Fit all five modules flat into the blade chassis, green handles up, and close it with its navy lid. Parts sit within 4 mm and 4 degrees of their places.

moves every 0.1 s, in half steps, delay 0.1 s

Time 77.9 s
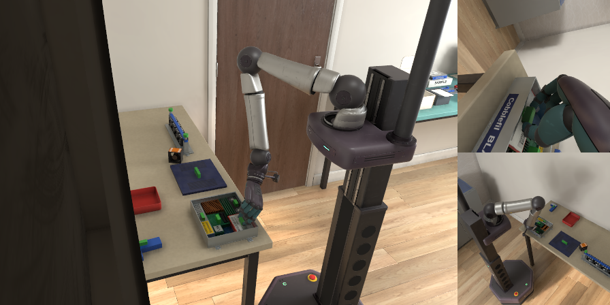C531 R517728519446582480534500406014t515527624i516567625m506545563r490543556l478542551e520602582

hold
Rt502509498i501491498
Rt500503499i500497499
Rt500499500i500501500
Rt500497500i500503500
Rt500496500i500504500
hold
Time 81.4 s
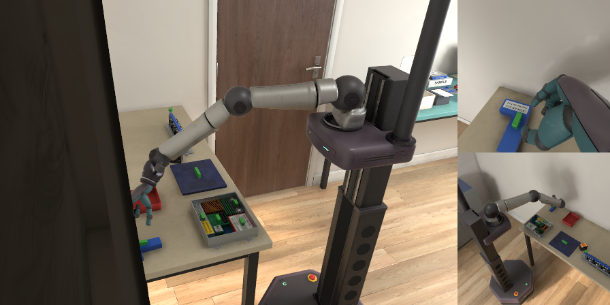C531 R429718498523582448409500459023t515521624i515573625m506543574r490540566l479539559e510622539

hold
R507516489
R511532479
R515544470
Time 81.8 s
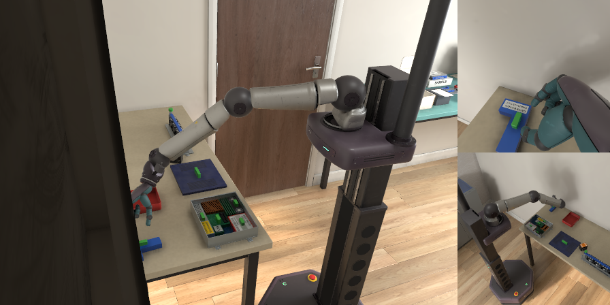C531 R429719498523582448409500459023t515521624i515573625m506543574r490540566l479539559e510623539

R513544472
R511538476
R511530479
R509520485
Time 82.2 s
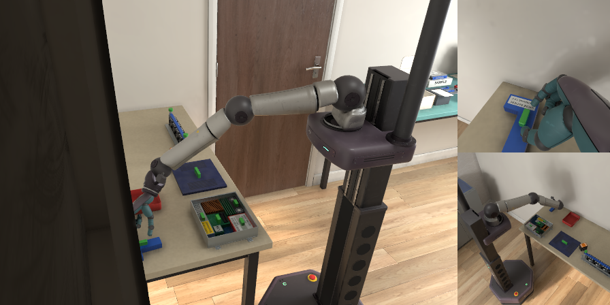C531 R431726493524582448409500459023t515521624i515573625m506543574r490540566l479539559e511630537

R508514491
R505506496
hold
hold
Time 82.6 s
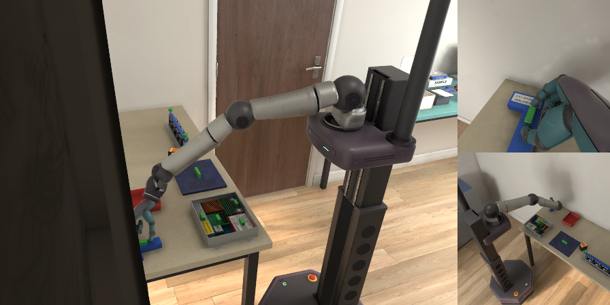C531 R432730491524582448409500459023t515521624i515573625m506543574r490540566l479539559e512633535

hold
Rt501505500i500495500
Rt500511500i500489500
Rt500501500i500499500
Rt500503500i500496499m500500499r500500499l500500499
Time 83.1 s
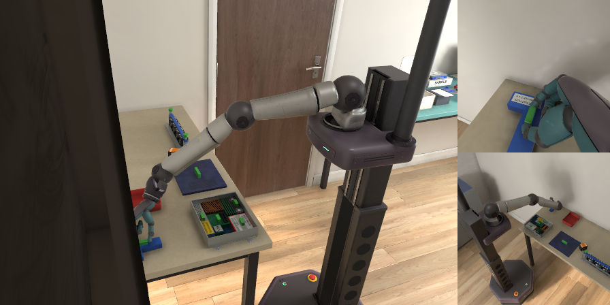C531 R432730490523582448409500459016t515525624i515569626m506543574r490540566l479539559e512633535

Rt501509498i501491497m500500497r500500497l500500498
Rt501512497i501488497l501500497
R503494500m500500497r500500497
R503474500t501513497i502487497m500500497r500500497l501501497
R503452500500504500500m500500497r500500497e488440507
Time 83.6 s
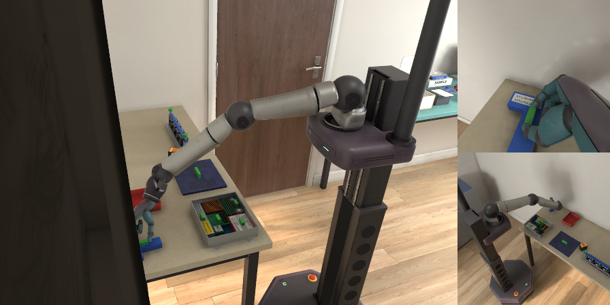C531 R432730490524582448409500459013t515527624i515567625m506544571r490540562l480539556e512631535

R508434504498518501500m500500497r500500497l500500498
R518430506498536501500m500500497r500500497l500500498
R526438507498546501500
R531454506500544500500m500500497r500501498l500501498
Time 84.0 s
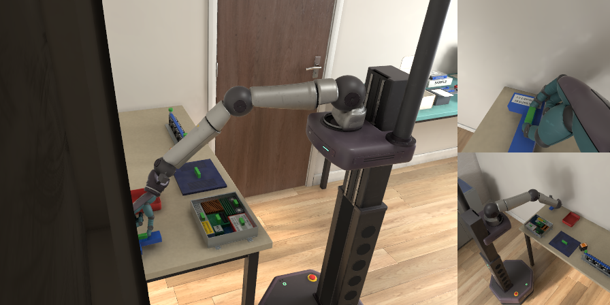C531 R432721491518582445405499468013t515527624i515567625m507544567r490540559l479539554e510618538

R532470505502536499500
R532478505500532497500
R534480501500530497500m500501498r499501499l500501499
R537482501499532498500
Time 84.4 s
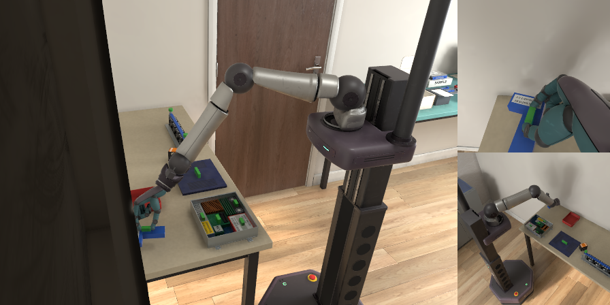C531 R436715492504582443400499491013t515527624i515567625m507544564r491541557l479540552e510604547

R541484503500536500500
R542484508500542500500r500501499
R541484511500548500500
R547484511500558500500
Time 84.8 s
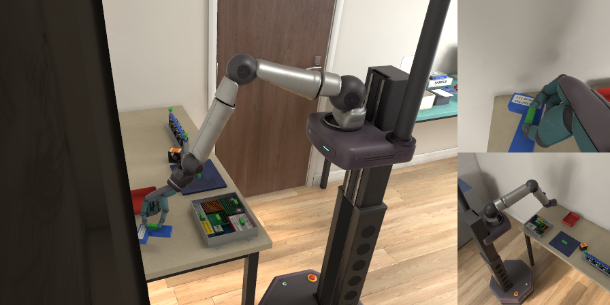C531 R443712492494581442401500511014t515527624i515567625m507545563r490542557l478541551e512594537

R554484511501568502500
R561484510501576502500
R566486512501582502500
R564490510501580502500
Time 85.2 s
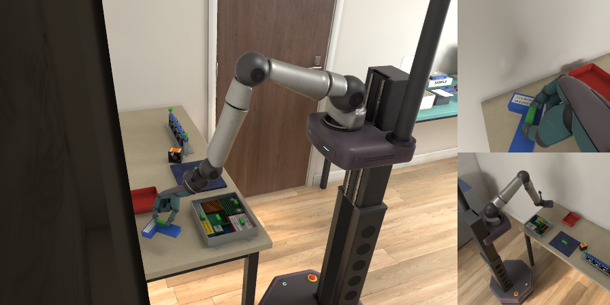C531 R452710494471582450414500551014t515527624i515567625m507545563r490542556l478541551e522586506

R560492508500576503500
R555492505500574503500e569506400
R558496505498576501500e539502449
R558498505498578501500e515502480
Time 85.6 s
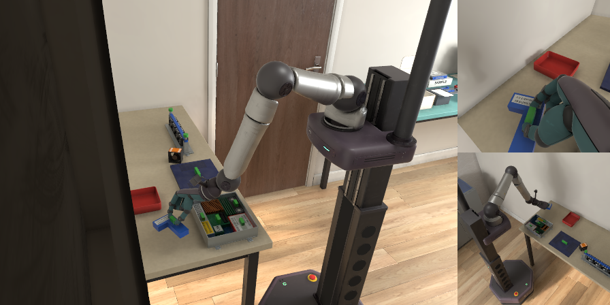C531 R460709496453581465439499580014t515527624i515567625m507545563r490542556l478541551e532586490

R563500506500582500500e499504498
R565500505500582500500
R565502505500584500500
R565502505499584498500
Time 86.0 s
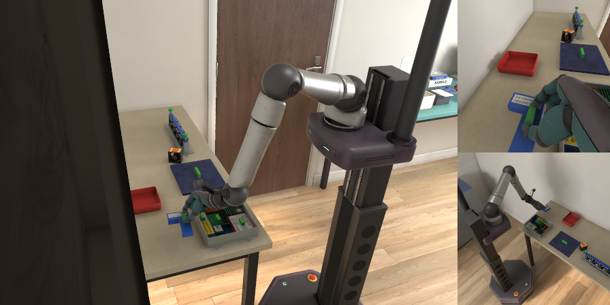C531 R469708497442581489481499598014t515527624i515567625m507545563r490542556l478541551e534586487

R564502503500584500500
R562502504500584500500
R562502504500584500500
R563504506498584501500
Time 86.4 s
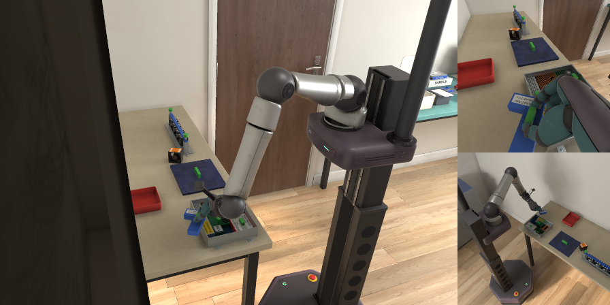C531 R480709499444581517529499596014t515527624i515567625m507545563r490542556l478541551e531590489

R565506507500584503500
R564512510501584502500
R563520512501580502500e460550547
R557528511500574500500e451558564
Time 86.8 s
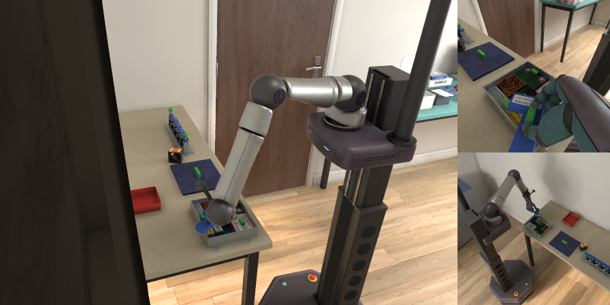C531 R493710501461580544574499567014t515527624i515567625m507545563r490542556l478541551e525598495

R543534509500562500500e456562560
R526532507500546500500e467556549
R514522504500526500500e483538526
R507510502500512500500
